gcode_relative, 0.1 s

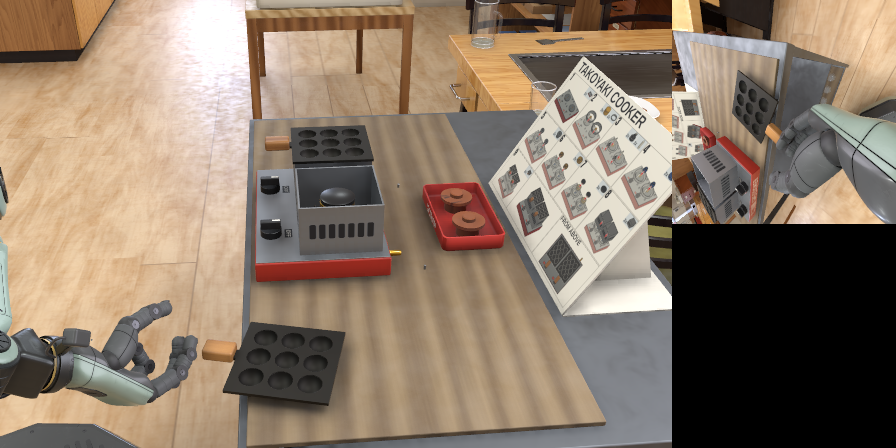R 268 -335 78, 81 58 1, 25 -33 -91, 37, tips 19 28 149, 31 84 150, 8 84 149, -14 49 80. Camera 95 -1100 719, 41 74 -53, 87 -49 0

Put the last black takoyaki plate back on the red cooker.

G91 G1 X-1.6 Y-14.2 Z-10.8 A0.0 B0.0 C0.0 S37.6
